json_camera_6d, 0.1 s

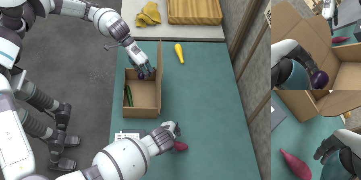R 176 234 1145, 44 61 66, 10 -76 64, 66, tips 21 15 153, 30 102 154, 5 101 155. L 40 -83 1309, 26 66 71, -66 -41 62, 33, tips 22 -30 153, 30 -85 154, 6 -82 154. Base. Camera 1168, 0 -58 -81
{"right": {"position": [0.176, 0.234, 1.145], "rotation": [-0.890, 0.215, 0.402, 0.104, -0.763, 0.638], "gripper": 0.066, "thumb": [0.021, 0.015, 0.153], "index": [0.030, 0.102, 0.154], "middle": [0.005, 0.101, 0.155]}, "left": {"position": [0.040, -0.083, 1.309], "rotation": [-0.701, 0.633, -0.329, -0.665, -0.413, 0.622], "gripper": 0.033, "thumb": [0.022, -0.030, 0.153], "index": [0.030, -0.085, 0.154], "middle": [0.006, -0.082, 0.154]}, "base": [0.000, 0.000, 0.000]}

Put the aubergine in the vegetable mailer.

{"right": {"position": [0.175, 0.234, 1.145], "rotation": [-0.890, 0.215, 0.402, 0.104, -0.763, 0.638], "gripper": 0.066, "thumb": [0.021, 0.015, 0.153], "index": [0.030, 0.101, 0.154], "middle": [0.005, 0.101, 0.155]}, "left": {"position": [0.039, -0.067, 1.326], "rotation": [-0.701, 0.633, -0.329, -0.665, -0.413, 0.623], "gripper": 0.018, "thumb": [0.022, -0.043, 0.150], "index": [0.030, -0.077, 0.152], "middle": [0.006, -0.076, 0.153]}, "base": [0.000, 0.000, 0.000]}
